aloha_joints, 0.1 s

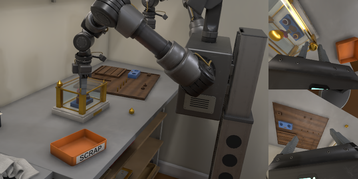R joints 156 41 -119 128 -75 48 143, 366 -286 1083, 0 0 -100, -46 89 0, 110. L joints 130 18 -130 104 -56 31 -155, 523 180 941, 0 -1 -100, -54 84 -1, 33. Torso joints 605. Base. Camera 47 1338 1423, 20 -91 -35, -97 -25 8
[2.267, 0.313, -2.262, 1.813, -0.980, 0.537, -2.709, 0.30, 2.720, 0.716, -2.084, 2.235, -1.306, 0.833, 2.500, 1.00, 0.605, 0.000, 0.000, 0.000]

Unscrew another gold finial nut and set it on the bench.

[2.266, 0.316, -2.258, 1.819, -0.983, 0.525, -2.679, 0.18, 2.720, 0.716, -2.084, 2.235, -1.305, 0.833, 2.501, 1.00, 0.605, 0.000, 0.000, 0.000]
